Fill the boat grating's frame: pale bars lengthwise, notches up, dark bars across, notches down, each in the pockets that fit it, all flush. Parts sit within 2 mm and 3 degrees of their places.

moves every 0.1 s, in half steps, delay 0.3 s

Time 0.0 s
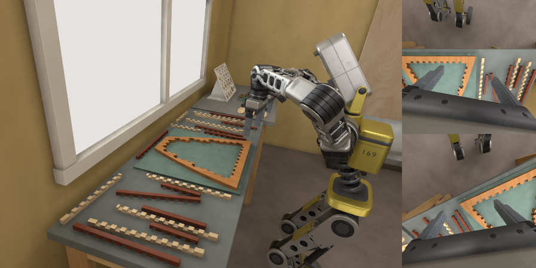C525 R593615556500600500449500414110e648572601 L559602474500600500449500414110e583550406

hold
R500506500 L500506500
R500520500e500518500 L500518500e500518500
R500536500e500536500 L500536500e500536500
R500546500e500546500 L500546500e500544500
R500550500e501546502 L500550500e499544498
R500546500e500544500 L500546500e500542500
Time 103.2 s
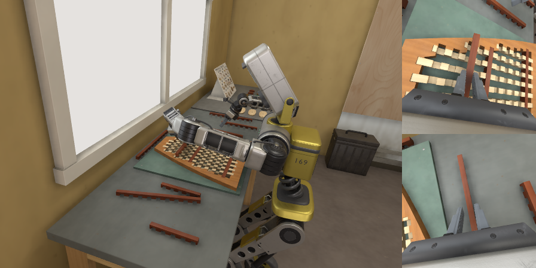C525 R546659617453587518536500593025e643620606 L495658553537582545592476469015e500602462

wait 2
R500502500 L500508500
R500506500 L499514498
R500510500 L500514496
R500512500 L499508494500502500500
R499516498 L499508494496502500500
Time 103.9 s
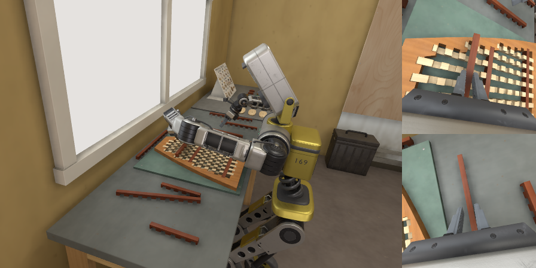C525 R546659617453587518536500593025e643620606 L495659553537582545592476469015e500602461

R500518500 L498510496492500502500
R500518500 L498510501
R502518499 L496506502496500502500
R502518499 L495504503499500503500
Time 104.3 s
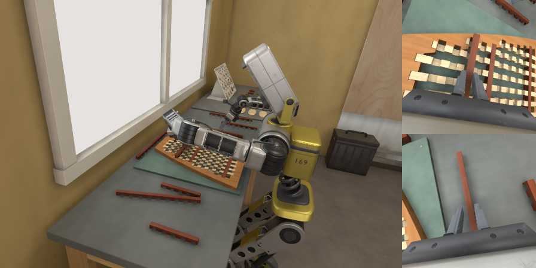C525 R546662617453587518536500593025e643620606 L495661552537583543592475469015e500603461

R500518500 L493506504501500506500
R498514501 L495506503503500516500
R498510501 L496508502509500527500
R498508501 L498512501511500530500
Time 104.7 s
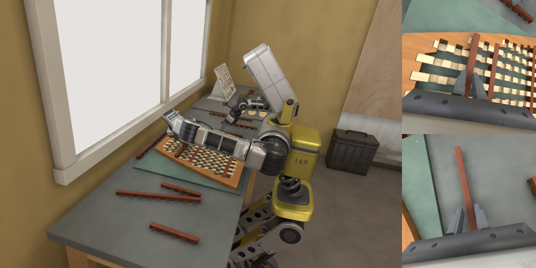C525 R546666617453587518536500593025e644619606 L494662552535584541592476470015e500603463

R500506500 L500512500509500527500
R500504500 L500510500505500515500
L502510499
L502508499
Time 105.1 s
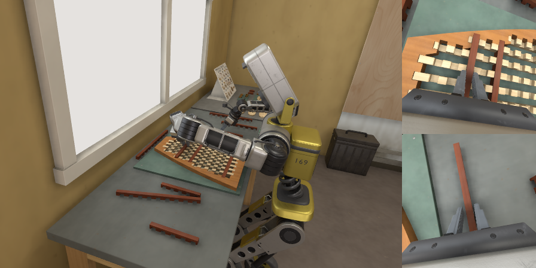C525 R546668617453587518536500593025e644619606 L495664552520586546595495469015e500599459

hold
hold
R500500500499500498475 L500504500498500501510
hold
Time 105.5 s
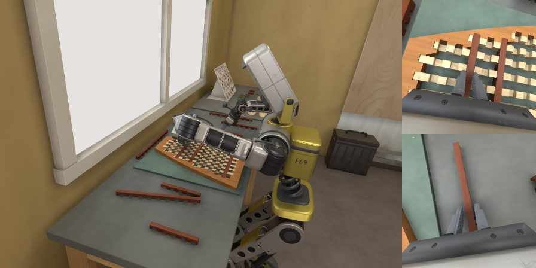C525 R546668617453587518536500593025e644619606 L495665552516586548595500469015e500597458

hold
hold
R500488500 L500490500
R500466500e502510499 L500466500
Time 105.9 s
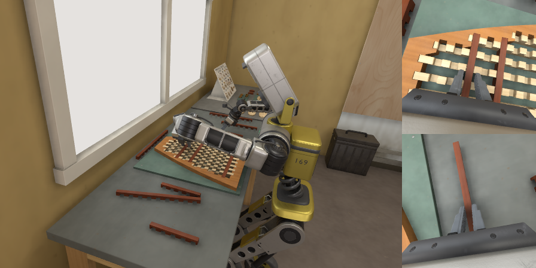C525 R546668617454587517536500593015e643619606 L495665552515587547595500469025e500597458

R496446491500496500500 L501452484500510500500e503472483
R492436475499486503500 L501456457500524500500e495484462
R487446460496474502500 L498470436500532500500e489500445
R484468450496468502500 L496486428499536498500e489510445
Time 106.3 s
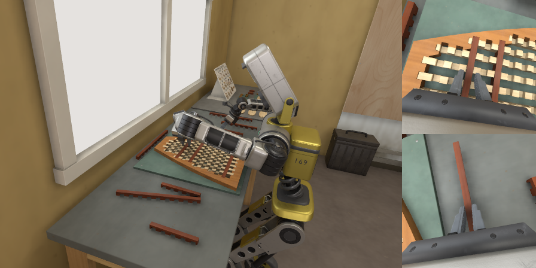C525 R546662616453587517535501594015e643620606 L495660551517587547594500466025e500594457

R483486444495464503500 L498496428499538498500
R482496442494462501500 L498500428500540500500
R482500440494464501500 L500500427500538500500
R482502440494464501500 L497502426499538498500
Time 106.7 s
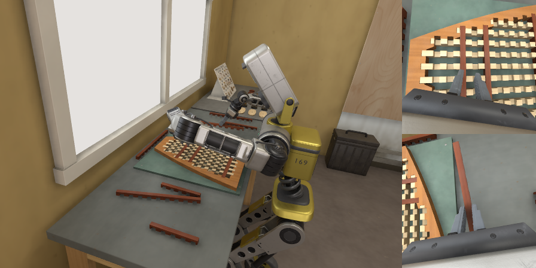C525 R543654607450586506516503599015e641620607 L494656538527587542584500446025e498594448

R482500442494462501500 L497500426499538498500
R481500443494462501500 L497502426500538500500
R481500443493464499500 L498500428500538500500
R481500443495464498500 L498500428498538501500
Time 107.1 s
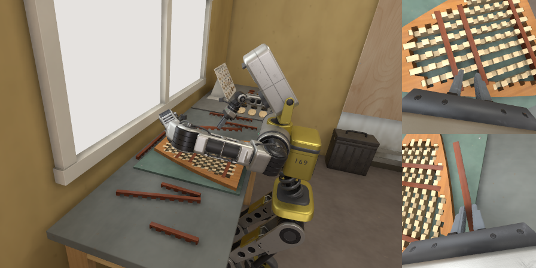C525 R538654593451586486485508598015e636617610 L493655520539586531563500422025e497598435

R481500443495464498500 L498500428498538501500e503498474
R480500441493464499500 L497502426499540498500e505498473
R480500441493464499500 L497500426499538498500
R480500441495464498500 L497500426500538500500
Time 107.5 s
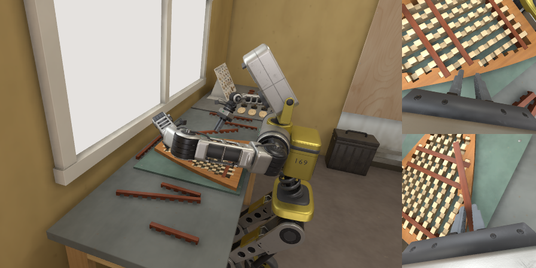C525 R534654580458585469458512590015e627612614 L493655504546587519538500407025e497599428

R480500441495464498500 L498500428500538500500
R479500439495462498500e428470504 L498500428498538501500
R479500439496462497500e425472501 L498502428498538501500
R478498442496464497500e422476496 L497502426500538500500
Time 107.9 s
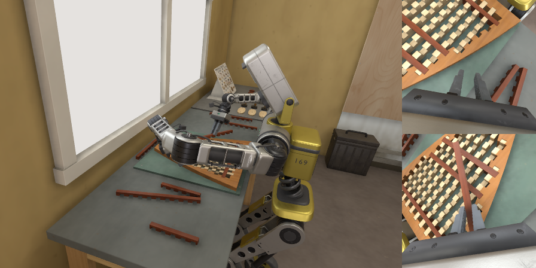C525 R530654569468584457438516577015e617609616 L492655490550587507513501401025e498600423

R479500439496464496500 L497504430500536500500
R479500439496464496500 L496506437498532501500
R481504443496466497500 L499510452497526499500
R482508449496470497500 L499514467499518498500e504500489
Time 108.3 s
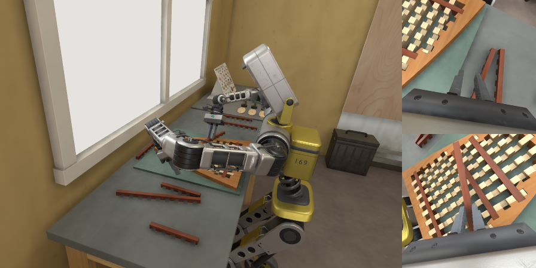C525 R525654556484583447419520556015e600603617 L491656474549587493485501401025e499600416

R485514461498476496500 L499512480500510500500
R490520476499484498500 L499506494
R496516487
R498508496500498500500
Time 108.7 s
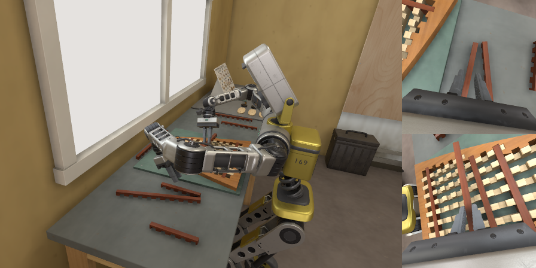C525 R520656543502582443408524532015e580601612 L490658464547587484467500405025e501600411

R500502500
hold
L500500500
hold
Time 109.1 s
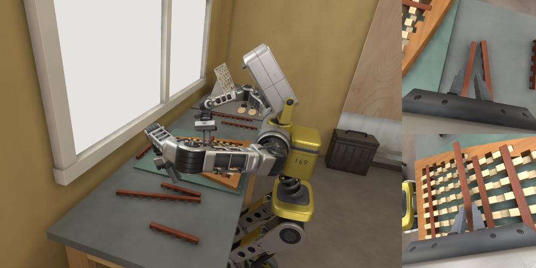C525 R519658541504582443407524529015e577602611 L490659464547587484467500406025e501601411

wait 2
R500508500498500501500 L500502500
R501514502 L500506500
R500512504 L500510500
R501506506502500499500 L500514500
R501506506504500498500 L500516500500502500500
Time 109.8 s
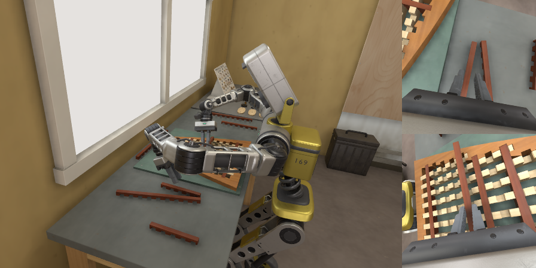C525 R520659541504582443407524529015e577602611 L490659464547587484467500406025e501601411

R500508504506500499500 L500518500
R498508501 L500520500
R497504499502500499500 L500520500
R493504499503500501500 L500518500
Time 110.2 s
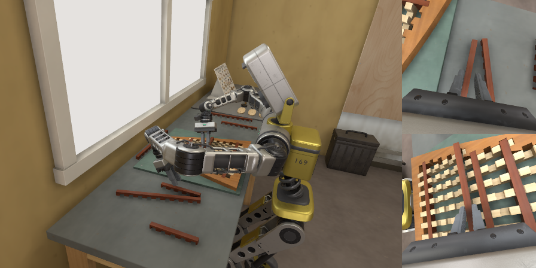C525 R520661542504583444408525529015e577603612 L490662464547587483466500406025e501602411

R491506500503500505500 L500516500
R494506501503500516500 L500514500
R496508502507502528500 L498512501
R498512501509502531500 L498508501
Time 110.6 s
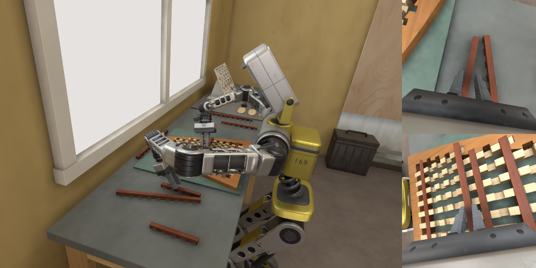C525 R519662542505584446408524529015e576602611 L490666464547587483466500406025e500604412

R500512500509500527500 L498506501
R500512500506500517500
R500514500 L500502500
hold
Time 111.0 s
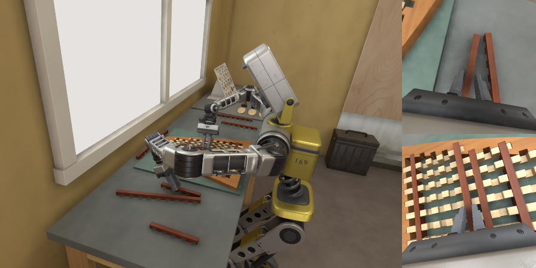C525 R520663542489586451405505531015e581602613 L490668464547587483466500406025e500605412

hold
hold
R500502500500500500510 L500500500500500500475
hold
hold
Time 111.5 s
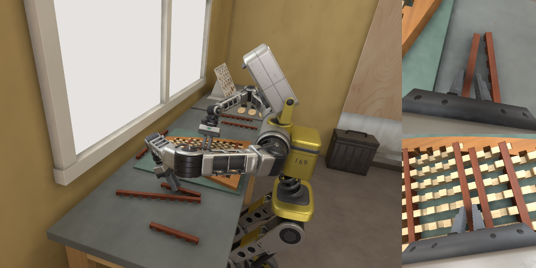C525 R520665542485587452405500530015e582603613 L490669464547587483466500406025e500605412

hold
R500488500e502488499 L500488500
R502466504500502500500 L500466500
R511452522500510500500 L498444510500494500500
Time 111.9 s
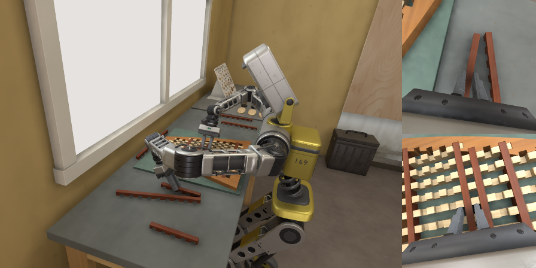C525 R520665542485587452405500530025e582603613 L490669464547587483466500406015e500605412

R526458552500522500500 L493434526502486499500e498470514
R537472575500530500500 L489444546503476496500e497472521
R542486586500534500500 L486468558504468496500
R544496590500536500500 L485488565505464497500
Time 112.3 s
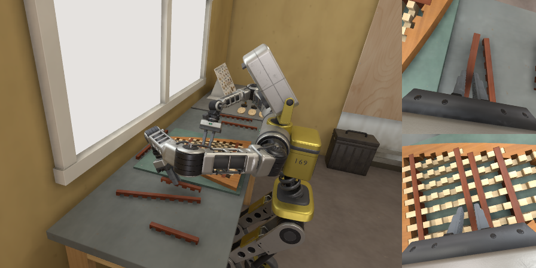C525 R521658546482587453407500536025e586600614 L490660465548587485470500405015e500603412

R544500590499538498500 L486498567506464499500
R545502592499538498500 L486500567506464499500
R543502592502538499500 L484500566506464499500
R543502592502538499500 L485500565506462499500
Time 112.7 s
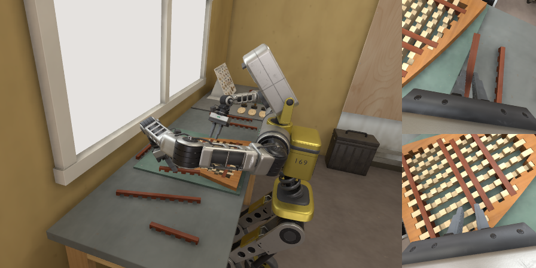C525 R531655564470586459419500559025e610606617 L487654478551586500493504400015e499600418

R545500592502538499500e580544467 L486500567506462499500
R545500592502536499500 L486500567507464501500
R542500591500536500500 L486500567507464501500
R544502590499538498500 L488500566505464502500
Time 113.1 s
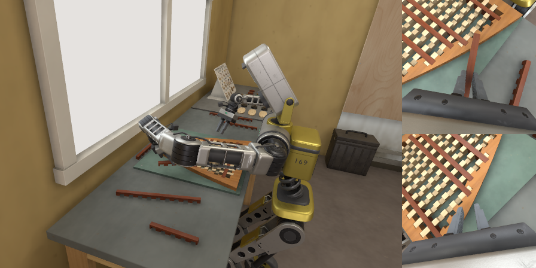C525 R541655584460586469439500580025e632615612 L484654493550585518521508403015e498601423

R545502592501538497500e542526468 L488500566505464502500e499494521
R545500592502538499500e535524472 L487500569505464502500e500492518
R543500592500538500500e530518474 L487500569505462502500e499496521
R544502590500536500500e523510480 L488500566506462504500e498494519
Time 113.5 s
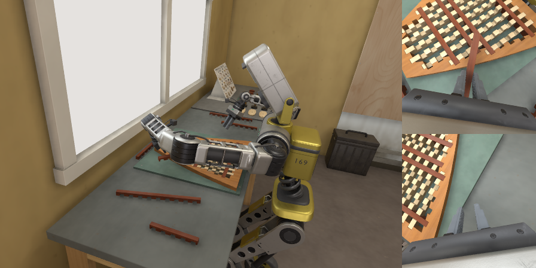C525 R551655604453587482464501593025e645622605 L482654507542584534546512412015e497602427

R544500590502536499500e519508484 L488500566506464504500e499492521
R544500590502538499500e513506487 L488500566506464504500e500490527
R543502592502538499500e509504491 L489500568506464504500e502486530
R541504587500536500500e504500496 L490500570504464504500
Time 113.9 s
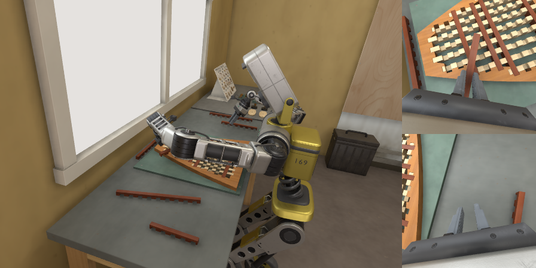C525 R562655626450587497495500600025e653627598 L479654524528583549571517431015e496600434

R538506577500532500500e502498499 L489500568504464504500
R530510561502526499500e502498499 L489502563504466504500
R520514541502518499500e500500500 L490508556504468504500
R511512523502510499500 L493514544503476505500
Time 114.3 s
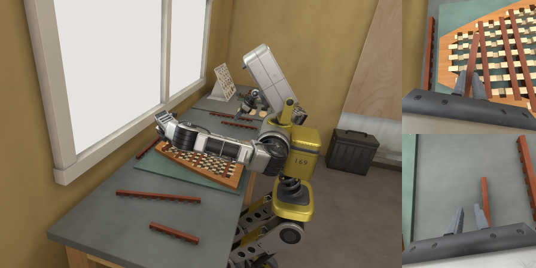C525 R571656643451587509519501598025e654627597 L477654538513582556585520451015e497598439

L496522529501484502500
L498518514
R500500500500500500500 L498510505
R500500500 L500502500501500502500
